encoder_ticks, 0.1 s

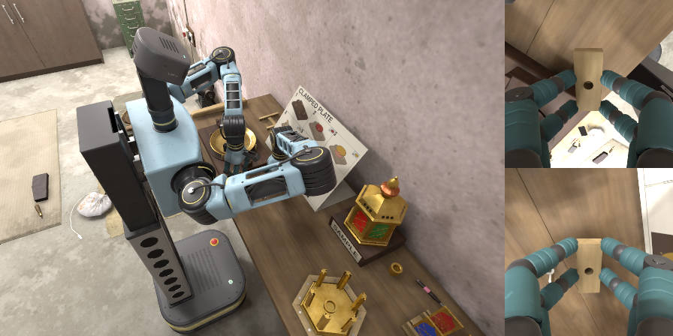R joints 111 23 -121 111 101 -63 98, 398 -58 53, 1 0 -100, 95 -31 1, 20, tips 19 -17 130, 19 19 131, -19 18 131, -19 -18 130. L joints 101 19 -99 131 -86 79 -32, 257 5 99, 0 -1 -100, -80 -60 0, 20, tips 19 18 130, 19 -19 130, -19 -18 131, -19 18 130. Torso joints 639. Base. Camera 10 -657 896, 28 61 -74, 91 -42 0
3314,2311,670,3316,3197,1333,3167,20,19,-17,130,19,19,131,-19,18,131,-19,-18,130,3202,2259,921,3537,1073,2943,1681,20,19,18,130,19,-19,130,-19,-18,131,-19,18,130,639,0,0,2048

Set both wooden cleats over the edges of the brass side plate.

3314,2310,670,3315,3198,1332,3166,5,19,-3,124,19,-5,120,-19,-5,120,-19,4,120,3251,2443,944,3609,1141,2980,1852,5,19,4,124,19,4,120,-19,5,120,-19,-5,120,639,0,0,2048
